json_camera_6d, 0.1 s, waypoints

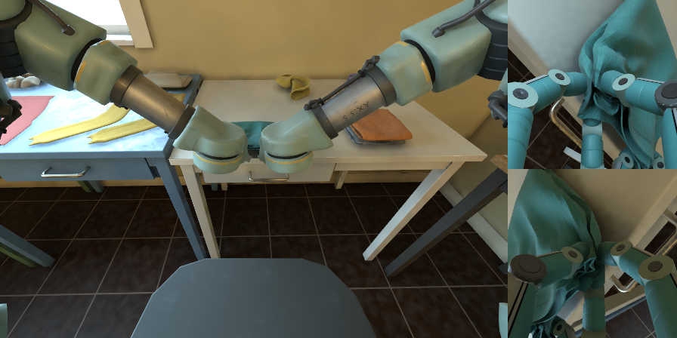R 56 -55 567, 0 -7 100, 0 100 7, 4, tips 0 -9 148, 9 6 148, -9 7 148. L -56 -55 567, 1 -7 100, 0 -100 -7, 12, tips 0 16 145, 11 -6 145, -12 -7 145. Base. Head 0 43. Camera 1181, 0 -73 -68
{"right": {"position": [0.056, -0.055, 0.567], "rotation": [1.000, 0.002, -0.001, -0.002, 0.997, 0.071], "gripper": 0.004, "thumb": [0.000, -0.009, 0.148], "index": [0.009, 0.006, 0.148], "middle": [-0.009, 0.007, 0.148]}, "left": {"position": [-0.056, -0.055, 0.567], "rotation": [-1.000, 0.003, 0.005, -0.004, -0.997, -0.075], "gripper": 0.012, "thumb": [0.000, 0.016, 0.145], "index": [0.011, -0.006, 0.145], "middle": [-0.012, -0.007, 0.145]}, "base": [0.000, 0.000, 0.000], "head": [-0.001, 0.750]}

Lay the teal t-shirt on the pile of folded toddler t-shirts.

{"right": {"position": [0.056, -0.065, 0.560], "rotation": [1.000, 0.003, -0.001, -0.003, 0.999, 0.055], "gripper": 0.000, "thumb": [0.000, 0.003, 0.142], "index": [-0.005, -0.004, 0.139], "middle": [0.005, -0.004, 0.139]}, "left": {"position": [-0.056, -0.064, 0.559], "rotation": [-1.000, 0.003, 0.006, -0.004, -0.996, -0.092], "gripper": 0.000, "thumb": [0.000, 0.015, 0.145], "index": [0.009, -0.005, 0.144], "middle": [-0.011, -0.006, 0.145]}, "base": [0.000, 0.000, 0.000], "head": [-0.001, 0.751]}
